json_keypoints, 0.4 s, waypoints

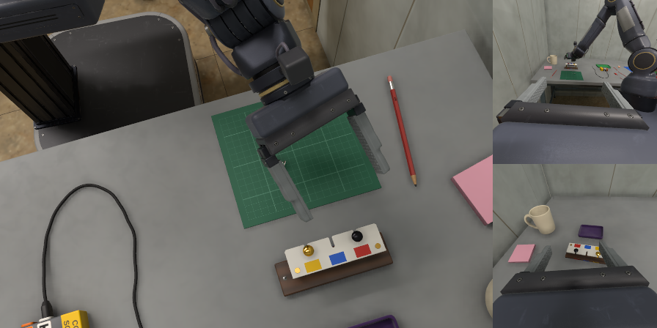R 420 -613 128, 31 -84 -45, -94 -35 0, 93. L 369 49 254, 2 -100 -7, -100 -2 0, 110. Camera 312 -756 652, 1 34 -94, 98 -19 -6
{"right": {"points": [381.9, -512.8, 181.9, 472.7, -593.6, 128.5, 366.3, -633.1, 128.1]}, "left": {"points": [366.8, 168.4, 262.1, 304.0, 47.6, 253.4, 433.9, 49.8, 253.9]}}

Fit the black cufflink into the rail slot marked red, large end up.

{"right": {"points": [379.9, -506.2, 198.2, 477.6, -581.3, 139.5, 355.7, -626.5, 138.6]}, "left": {"points": [367.1, 168.4, 261.9, 304.4, 47.5, 253.1, 434.4, 49.9, 253.8]}}
